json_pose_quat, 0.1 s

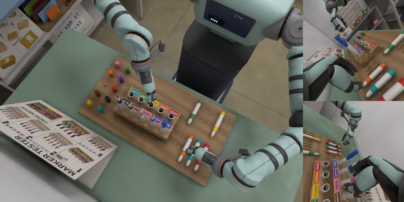R 517 -95 206, 4 0 -100, 69 72 3, 30, tips 12 18 105, 18 60 106, 3 61 106. L 597 157 112, 1 -17 -98, -5 98 -17, 27, tips 12 -19 105, 17 -59 105, 3 -59 105. Base. Camera 747 77 922, -28 -20 -94, -54 84 -2
{"right": {"position": [0.517, -0.095, 0.206], "rotation": [0.018, 0.374, 0.927, 0.008], "gripper": 0.030, "thumb": [0.012, 0.018, 0.105], "index": [0.018, 0.060, 0.106], "middle": [0.003, 0.061, 0.106]}, "left": {"position": [0.597, 0.157, 0.112], "rotation": [0.002, -0.026, 0.996, -0.087], "gripper": 0.027, "thumb": [0.012, -0.019, 0.105], "index": [0.017, -0.059, 0.105], "middle": [0.003, -0.059, 0.105]}, "base": [0.000, 0.000, 0.000]}

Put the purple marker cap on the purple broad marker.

{"right": {"position": [0.504, -0.142, 0.183], "rotation": [0.012, 0.361, 0.932, 0.006]}, "left": {"position": [0.597, 0.157, 0.113], "gripper": 0.026}}
